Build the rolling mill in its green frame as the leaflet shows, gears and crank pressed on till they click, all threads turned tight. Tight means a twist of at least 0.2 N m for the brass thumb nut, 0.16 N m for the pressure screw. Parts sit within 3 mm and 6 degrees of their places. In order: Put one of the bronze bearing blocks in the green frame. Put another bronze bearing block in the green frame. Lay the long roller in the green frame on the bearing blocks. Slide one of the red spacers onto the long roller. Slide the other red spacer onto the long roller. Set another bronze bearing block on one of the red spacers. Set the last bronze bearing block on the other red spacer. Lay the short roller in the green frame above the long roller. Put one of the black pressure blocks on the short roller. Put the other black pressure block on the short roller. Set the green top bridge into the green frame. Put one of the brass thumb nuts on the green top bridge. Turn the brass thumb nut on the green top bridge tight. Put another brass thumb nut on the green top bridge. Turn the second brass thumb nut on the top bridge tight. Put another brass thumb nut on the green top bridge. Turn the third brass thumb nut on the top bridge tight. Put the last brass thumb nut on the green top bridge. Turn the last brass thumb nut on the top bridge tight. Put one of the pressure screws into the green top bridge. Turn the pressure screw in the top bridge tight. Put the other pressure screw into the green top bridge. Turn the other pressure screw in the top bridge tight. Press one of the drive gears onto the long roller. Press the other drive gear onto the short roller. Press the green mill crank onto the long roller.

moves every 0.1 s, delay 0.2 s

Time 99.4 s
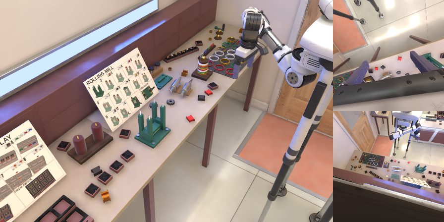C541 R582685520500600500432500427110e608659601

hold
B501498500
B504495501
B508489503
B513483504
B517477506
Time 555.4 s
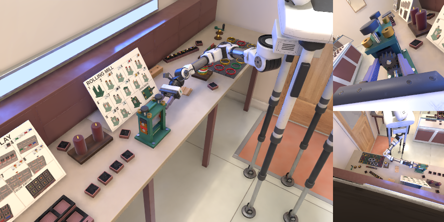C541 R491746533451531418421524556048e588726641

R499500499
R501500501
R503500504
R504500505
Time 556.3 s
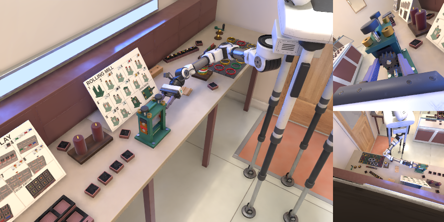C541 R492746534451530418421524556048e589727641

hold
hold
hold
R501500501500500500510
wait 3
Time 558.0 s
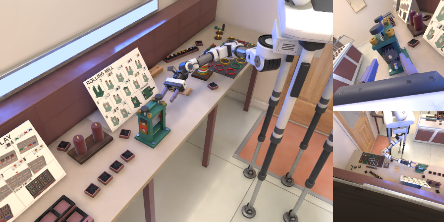C541 R497739542451531418421524556058e598725645

hold
hold
hold
hold
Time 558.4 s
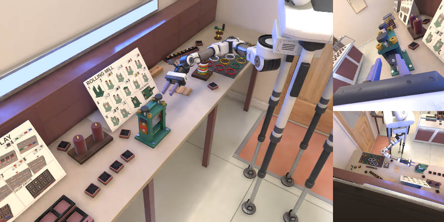C541 R498733544452531418421524556038e598721647

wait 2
B501496498
B501491495
B501485492
B502481489
B502477486
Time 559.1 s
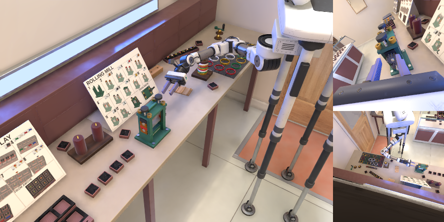C541 R498733546451531418421524556038e599721649

R500500500 B503473483
B503469481
B503465480
B503462478
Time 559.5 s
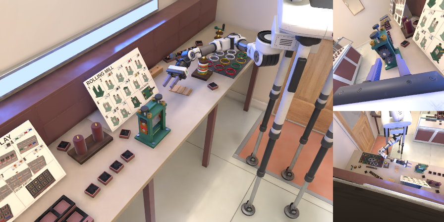C541 R500733562448531420423524559038e604721661

B504459476
B504457474
B504456474
B504455473
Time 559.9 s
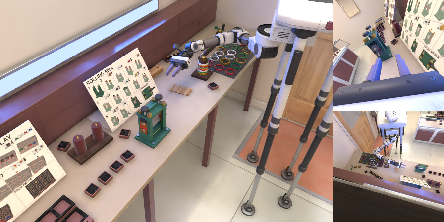C541 R503733589443531424427524564038e614721681

B504454473
B504454473
B504454473
B503455473
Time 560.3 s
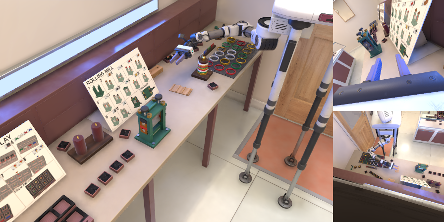C541 R510733621437531428432524569038e627721704

B503457474
B504459476
B504462477
B503464479
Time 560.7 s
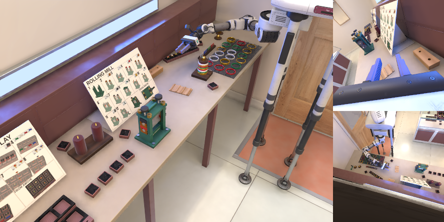C541 R518733649433531433437524574038e643721726

B503468481
B503471483
B502476485
B502480488
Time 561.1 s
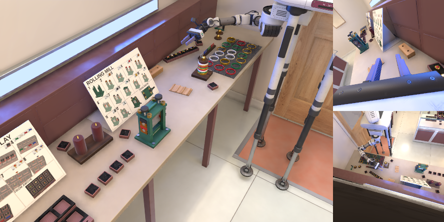C541 R528733677428531438442524578038e656721743

B502485491
B501489494
B500494496
hold
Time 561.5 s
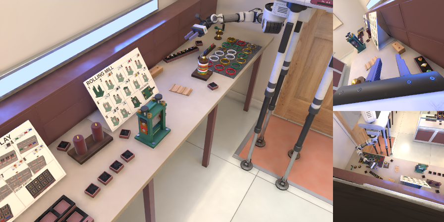C541 R534733691426531440445524580038e664721753

hold
hold
hold
hold
